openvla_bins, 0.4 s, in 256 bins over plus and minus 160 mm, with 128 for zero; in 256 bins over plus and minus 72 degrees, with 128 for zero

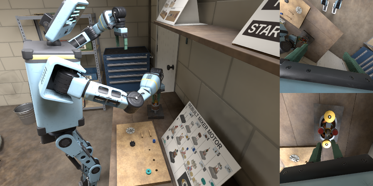R 115 52 1122, 3 88 48, 94 -18 28, 30. L -127 -327 1083, 2 88 48, -54 -39 74, 110. Base. Camera 1547, -2 -88 -48

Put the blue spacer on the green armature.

123 133 84 127 109 117 69 128 128 128 128 128 128 255 128 128 128
